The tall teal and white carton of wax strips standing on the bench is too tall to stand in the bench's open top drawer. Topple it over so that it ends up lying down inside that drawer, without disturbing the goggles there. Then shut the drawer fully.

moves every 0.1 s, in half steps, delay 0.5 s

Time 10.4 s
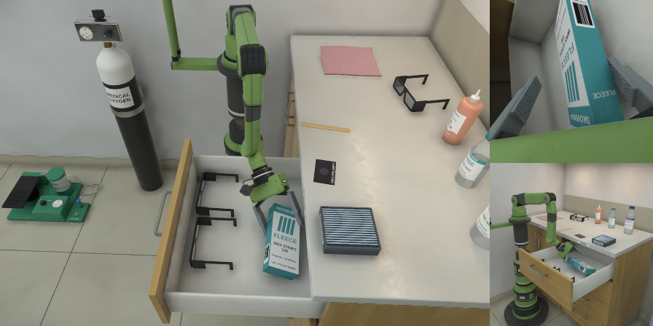C546 R528713388535554424424564511104

R458392504501498501500
R448394503502498504500
R432402501502498507500
R418418502503498508500
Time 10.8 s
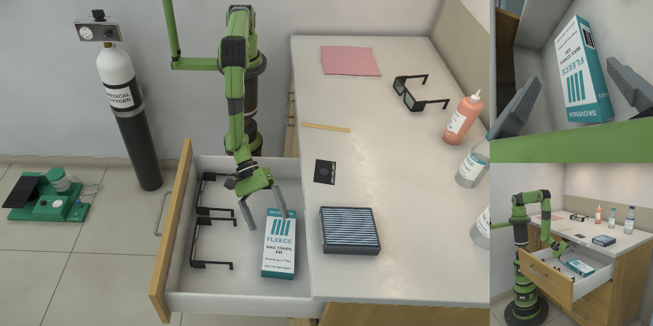C546 R517706389535554424424564511104

R401434502504496510500
R390452502505496513500
R383470501505496513500
R378484503505496513500
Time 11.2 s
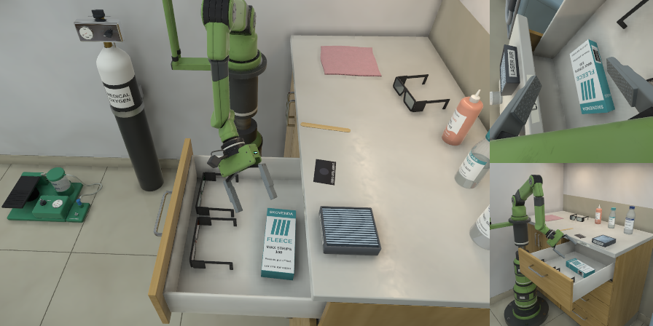C546 R508685390535555424423563510104

R377494501505496513500
R377500501506496514500
R378504503506496514500
R377502501505496513500
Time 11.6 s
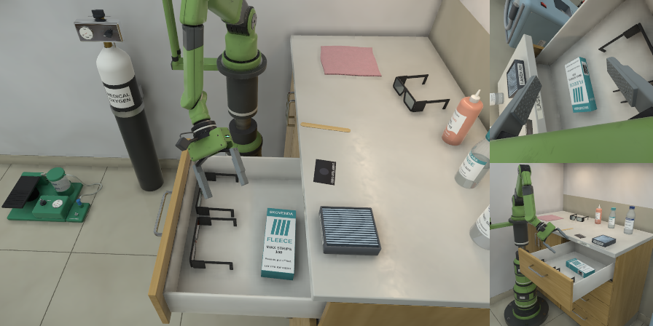C546 R491673391533559426419558510104

R377504501505496513500
R377502501503498514500
R378512503503498514500
R385528501503498514500
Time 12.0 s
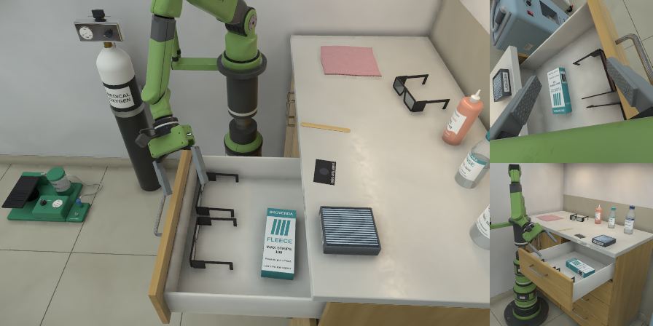C546 R463671391529565430413549509104

R410556502503498511500
R443588501506496508500
R476610502506496506500
R499618499506498503500
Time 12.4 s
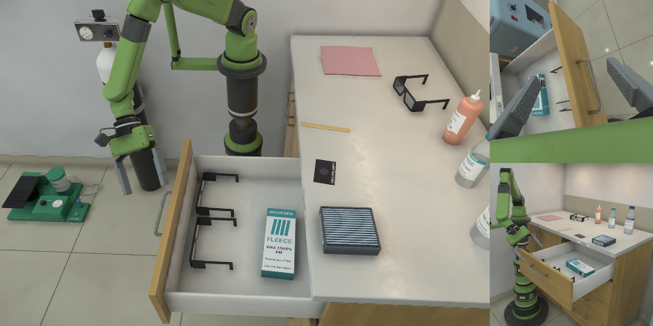C546 R438672391525569432409541508104

R508606500
R511588500
R506558500
R503528500
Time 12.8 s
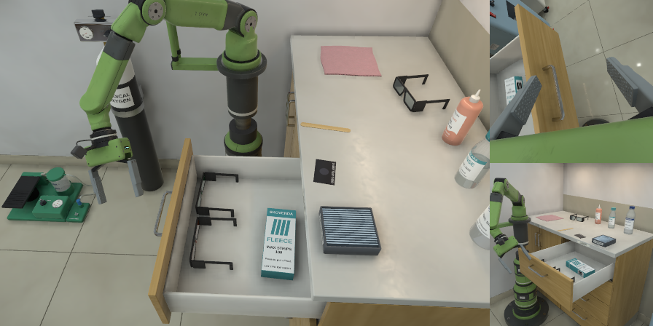C546 R422685392522573435406534507104

hold
R500500500
hold
R503500500
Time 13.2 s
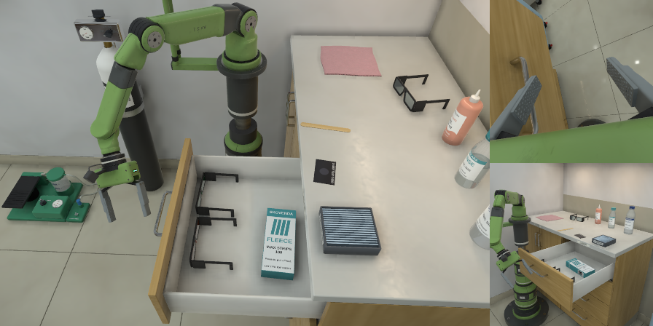C546 R423705392522574437406534507104

R516500498
R531500497
R544500498
R551500499
R561500497
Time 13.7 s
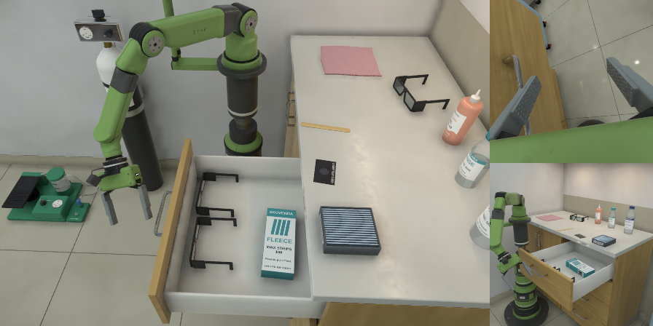C546 R423707392522574437406533507104

R579500496
R593500495
R606498494
R612498493
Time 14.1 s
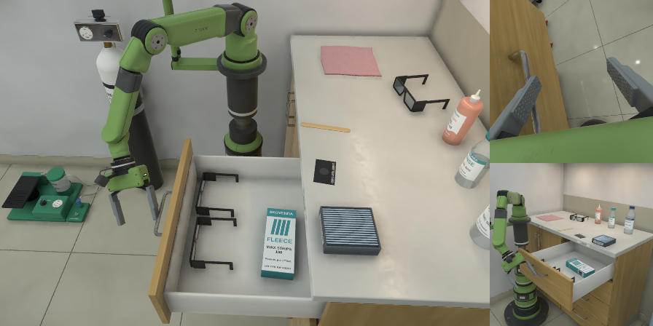C546 R429707391521574437406533508103

R614498493
R613500495
R613500495
R613500495
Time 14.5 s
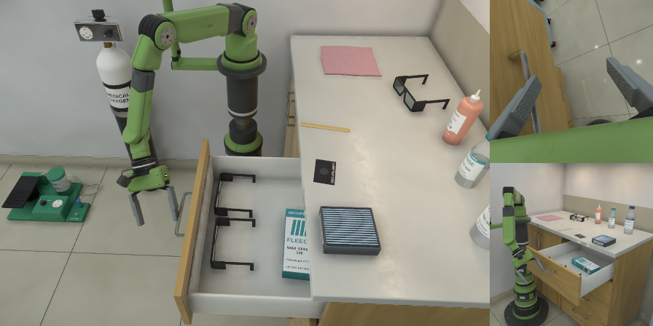C546 R442707391521574437406533508103

R613500495
R613500495
R612498496
R610498495
